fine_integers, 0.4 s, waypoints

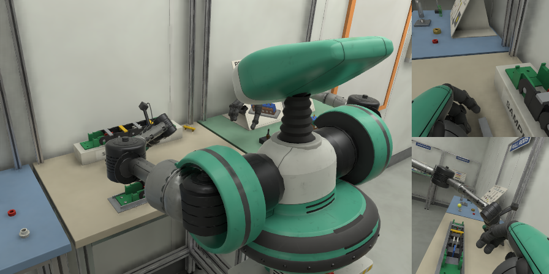R 487 -257 1027, -26 54 -80, 28 83 47, 69, tips 15 5 125, 23 89 125, 6 89 126, -10 40 66, -22 39 59. L 682 131 901, 60 5 -80, 9 -100 0, 48, tips 15 -3 124, 15 -90 125, 7 -43 74, -10 -40 66, -22 -39 59. Base. Camera -386 555 1562, 72 -53 -45, -58 -81 4
48711,-25726,102670,-2901,-26816,-7645,6925,1481,451,12461,2338,8888,12549,625,8864,12555,-990,4027,6572,-2167,3944,5938,68186,13082,90090,-29511,-1344,-9886,4827,1508,-345,12418,1485,-8997,12531,653,-4346,7421,-985,-4012,6604,-2163,-3944,5918,0,0,0

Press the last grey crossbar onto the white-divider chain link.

48698,-25747,102703,-2900,-26814,-7650,6925,1487,431,12459,2335,8849,12542,621,8804,12557,-993,4029,6586,-2144,3939,5904,68664,13167,88884,-29501,-1323,-9928,4792,1536,-319,12418,1554,-9031,12532,654,-4308,7360,-990,-4009,6549,-2169,-3962,5912,-1,5,-1
